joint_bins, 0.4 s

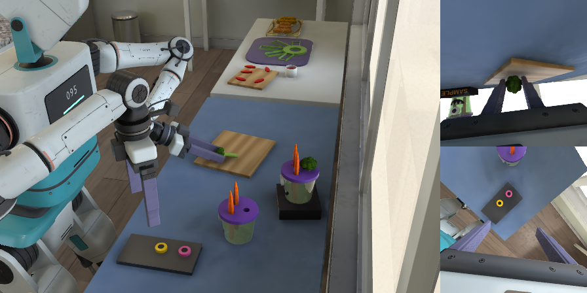R joints 107 48 -84 110 -73 104 -155, 407 -209 219, 1 -1 -100, 63 -78 1, 116. L joints 79 50 -127 138 1 -105 -53, 431 288 32, 79 36 -50, -41 91 0, 40. Torso joints 313. Base. Camera 779 -937 841, -23 82 -52, 97 25 -3

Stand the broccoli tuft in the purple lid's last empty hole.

128 128 128 128 128 128 128 231 134 125 150 131 154 121 129 76 128 128 128 128
